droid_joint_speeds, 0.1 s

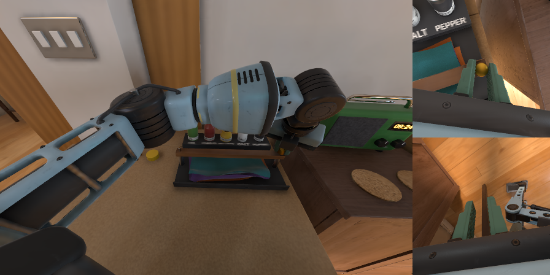R joints 141 111 -84 144 -78 104 -56, 268 -430 62, 1 0 -100, -100 -1 -1, 20. L joints 134 1 -84 75 73 -87 63, 619 -67 95, 39 -6 -92, -18 -98 -1, 19. Torso joints 227. Base. Head 22 38. Camera 247 32 378, 73 29 -61, 37 -93 0

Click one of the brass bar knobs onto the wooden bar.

[0.00, 0.00, 0.00, 0.00, 0.00, 0.00, 0.00, 0.82, 0.00, 0.00, 0.00, 0.00, 0.00, 0.00, 0.00, 1.00, 0.000, 0.000, 0.000, 0.00, 0.00, 0.00]
